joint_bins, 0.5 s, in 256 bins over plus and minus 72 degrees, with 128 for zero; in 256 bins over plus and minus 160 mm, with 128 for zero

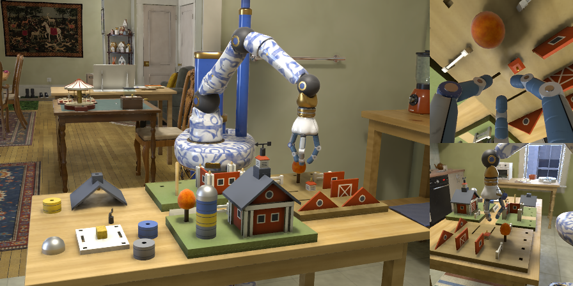R joints -37 37 8 85 -6 58 2, 447 349 105, 0 -1 -100, 71 70 -1, 30, tips 0 -23 147, 20 12 147, -20 12 147. Torso joints 512. Base. Camera 2021 96 488, -98 -3 -21, -3 100 2

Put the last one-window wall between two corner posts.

109 146 122 100 133 138 172 54 128 128 128 128 128 128 128 128 128 128 128 128 128
